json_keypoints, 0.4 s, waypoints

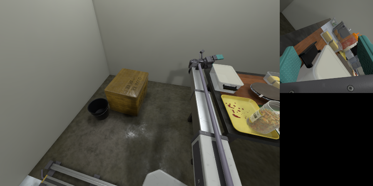R 994 37 102, 54 -83 9, -41 -16 90, 94. Base. Head 28 44. Camera 28 209 500, 63 34 -69, 47 -88 0
{"arm": {"points": [928.5, 137.0, 90.9, 1016.7, 46.0, 51.1, 970.5, 27.5, 153.1]}, "base": [0.0, 0.0, 0.000], "head": [0.490, 0.768]}

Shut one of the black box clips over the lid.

{"arm": {"points": [925.0, 139.6, 97.7, 1015.1, 45.7, 71.9, 962.9, 36.5, 172.3]}, "base": [0.0, 0.2, 0.000]}
